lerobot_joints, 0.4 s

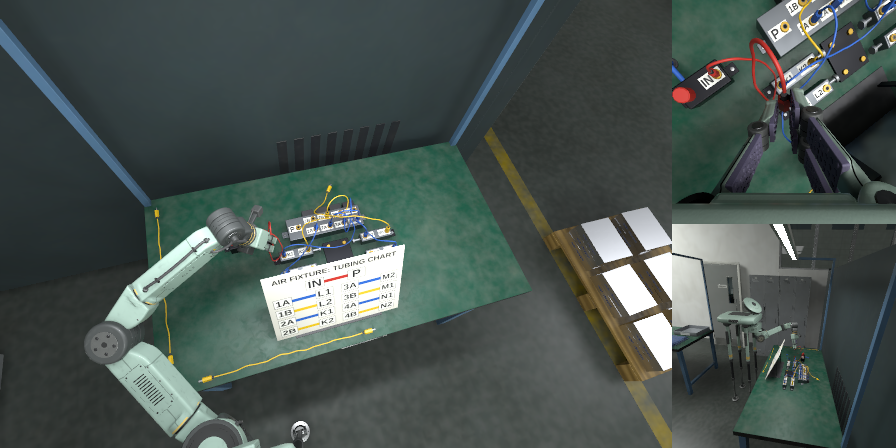R joints -36 107 68 97 -111 -87 146, 710 -210 206, 13 -34 -93, -57 -79 21, 12. Torso joints 595. Base. Camera 294 -223 1189, 39 -19 -90, -28 -96 8
{"j1.pos": -36.0, "j2.pos": 106.9, "j3.pos": 68.3, "j4.pos": 97.5, "j5.pos": -110.8, "j6.pos": -87.1, "j7.pos": 145.8, "grip.pos": 10, "t1.pos": 595.0, "forward.pos": 0.0, "left.pos": 0.0, "turn_left.pos": 0.0}

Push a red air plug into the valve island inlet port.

{"j1.pos": -29.8, "j2.pos": 103.9, "j3.pos": 73.6, "j4.pos": 97.2, "j5.pos": -93.7, "j6.pos": -71.6, "j7.pos": 149.8, "grip.pos": 0, "t1.pos": 595.3, "forward.pos": 0.0, "left.pos": 0.0, "turn_left.pos": 0.0}
